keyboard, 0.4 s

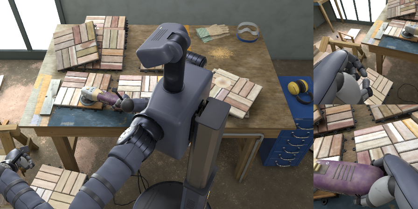R -224 1311 1162, -64 74 23, 46 13 88, 37, tips 14 13 127, 19 72 125, 4 57 125, -12 58 122, -28 60 109. L -490 1058 632, 35 88 31, 66 0 -75, 0, tips 18 -37 106, 19 -56 108, 6 -44 74, -10 -40 66, -21 -39 60. Base. Camera 1380, 0 75 66, 100 -1 0

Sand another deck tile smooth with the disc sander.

R> a72 f1 w11 q3 x15 thumb -1 0 0
